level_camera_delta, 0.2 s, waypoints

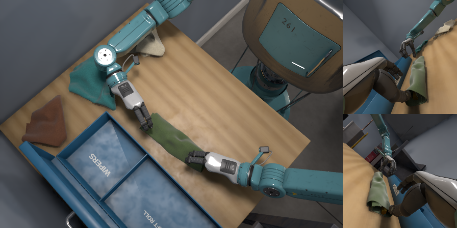R -77 863 243, 31 79 -53, 40 -61 -68, 48, tips 15 15 124, 21 78 125, 4 78 125. L 90 867 117, -49 86 13, 83 51 -23, 47, tips 15 -16 124, 21 -78 125, 4 -78 126. Base. Camera 1773, 1 96 29, 100 -1 0

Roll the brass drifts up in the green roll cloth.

R500504500500500499501t500500500i500500500m500500500 L502506500501500500501t500500500i500501500m500501500 B500500500
